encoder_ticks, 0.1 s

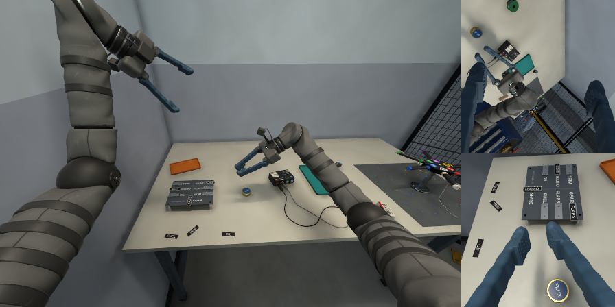R joints 51 36 -29 83 -114 106 -94, 600 -151 174, 3 81 -58, 100 0 6, 21. L joints 85 -3 -4 70 162 154 -155, 659 34 481, 34 -64 -68, 63 -39 68, 124. Camera 107 -17 596, 82 -16 -56, -19 -98 0
2627,2452,1715,2990,747,3257,978,21,3013,2018,2002,2848,3896,3802,286,124

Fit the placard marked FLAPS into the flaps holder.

2721,2343,1622,2843,656,3234,1005,21,3012,2018,2003,2849,3896,3802,286,124
